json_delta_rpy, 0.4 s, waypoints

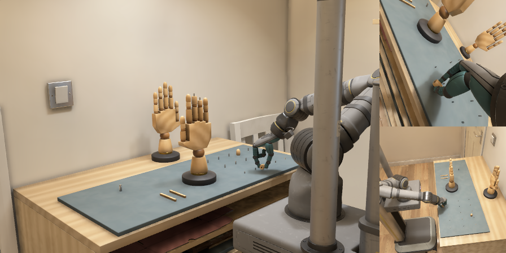R 364 -167 38, 1 0 -100, 90 43 0, 4, tips 13 27 104, 13 50 105, 5 37 54. Base. Camera -518 925 474, 73 -65 -21, -67 -75 -3

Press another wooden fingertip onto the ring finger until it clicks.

{"arm": {"position": {"x": 1.1, "y": 1.5, "z": -1.0}, "rotation": {"roll": 0.0, "pitch": 0.0, "yaw": 0.1}, "grip": 0.00, "thumb": {"thumb_x": 0.8, "thumb_y": 9.4, "thumb_z": -2.7}, "index": {"index_x": 1.9, "index_y": -8.6, "index_z": -2.9}, "middle": {"middle_x": -0.1, "middle_y": 0.0, "middle_z": -0.2}}, "base": {"forward": 0.1, "left": -0.1, "turn_left": 0.0}}
